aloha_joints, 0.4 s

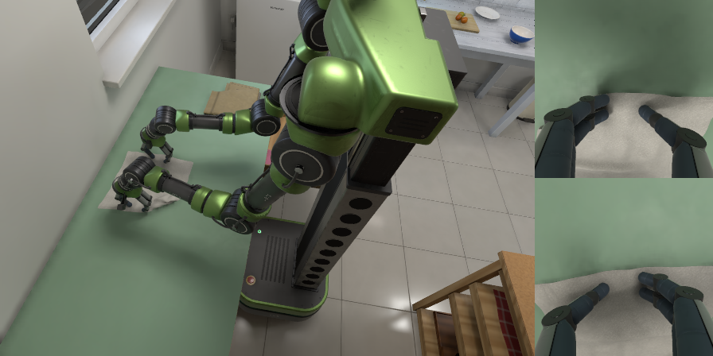R joints -12 13 80 -10 -55 -164, 601 -123 159, -2 0 -100, -100 1 2, 39, tips 0 -29 145, 12 28 147, -12 28 147. L joints -14 14 79 -11 -55 -161, 603 106 159, -2 -1 -100, 100 2 -2, 40, tips 0 29 145, 12 -28 147, -12 -28 146. Torso joints 658. Base. Camera 147 617 1190, 1 -58 -82, -98 -15 9
[-0.248, 0.240, 1.379, -0.200, -0.967, -2.810, 0.31, 0.000, 0.029, 0.145, 0.012, -0.028, 0.147, -0.012, -0.028, 0.146, -0.216, 0.220, 1.405, -0.179, -0.963, -2.860, 0.31, 0.000, -0.029, 0.145, 0.012, 0.028, 0.147, -0.012, 0.028, 0.147, 0.658, 0.000, 0.000, 0.000]

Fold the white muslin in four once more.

[-0.248, 0.243, 1.365, -0.200, -0.958, -2.809, 0.27, 0.000, 0.024, 0.144, 0.012, -0.023, 0.146, -0.012, -0.024, 0.145, -0.216, 0.224, 1.389, -0.179, -0.955, -2.858, 0.28, 0.000, -0.025, 0.144, 0.012, 0.024, 0.146, -0.012, 0.025, 0.146, 0.657, 0.000, 0.000, 0.000]
